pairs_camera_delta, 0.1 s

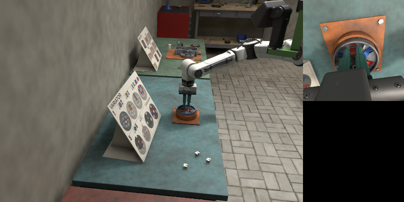R 197 19 1573, -1 89 46, 100 4 -5, 13. Base. Camera 799, 1 -89 -46

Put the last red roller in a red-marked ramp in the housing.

position x=+0 y=-1 z=+0 rotation rx=+0.0 ry=+0.0 rz=+0.1 grip=-13 | base forward=+0 left=+0 turn_left=+0.0
